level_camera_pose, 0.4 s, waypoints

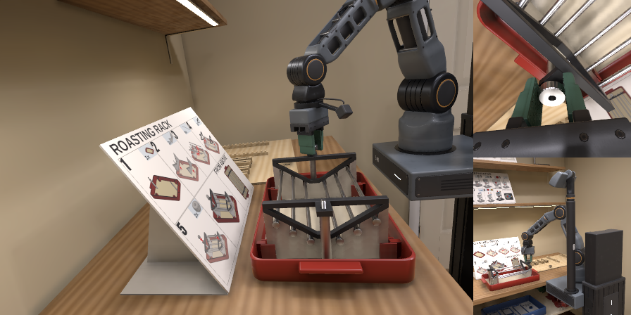R 164 201 695, 0 100 0, -71 0 -71, 29. Base. Camera 332, -4 28 96, 99 14 0
R541550424500600500429500429029 B500500500

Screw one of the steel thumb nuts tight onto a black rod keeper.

R541550424500600500401500514000
